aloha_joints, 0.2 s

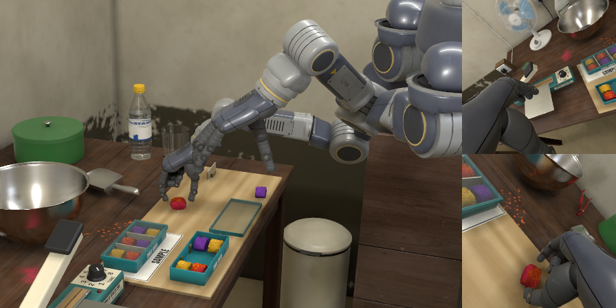R joints 58 37 -60 78 35 -60 -6, 565 -328 40, 0 0 -100, 99 10 0, 30, tips 16 16 125, 15 78 125, 6 43 74, -10 40 66, -22 39 60. L joints -70 79 56 127 -71 -100 -45, 402 136 325, 0 0 -100, -100 0 0, 96, tips 15 12 123, 21 -106 124, 4 -106 125, -13 -107 122, -28 -104 102. Torso joints 621. Camera 340 1257 793, 6 -93 -37, -100 -7 2
[-1.219, 1.372, 0.984, 2.213, -1.236, -1.739, -0.789, 1.00, 0.015, 0.012, 0.123, 0.021, -0.106, 0.124, 0.004, -0.106, 0.125, -0.013, -0.107, 0.122, -0.028, -0.104, 0.102, 1.010, 0.641, -1.039, 1.355, 0.613, -1.053, -0.112, 0.31, 0.016, 0.016, 0.125, 0.015, 0.078, 0.125, 0.006, 0.043, 0.074, -0.010, 0.040, 0.066, -0.022, 0.039, 0.060, 0.621]

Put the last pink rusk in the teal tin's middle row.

[-1.220, 1.371, 0.986, 2.214, -1.235, -1.738, -0.789, 1.00, 0.015, 0.012, 0.123, 0.021, -0.106, 0.124, 0.004, -0.106, 0.125, -0.013, -0.107, 0.122, -0.028, -0.104, 0.102, 1.019, 0.638, -1.069, 1.330, 0.617, -1.015, -0.112, 0.33, 0.016, 0.015, 0.125, 0.015, 0.079, 0.125, 0.007, 0.043, 0.074, -0.010, 0.040, 0.066, -0.021, 0.039, 0.059, 0.621]
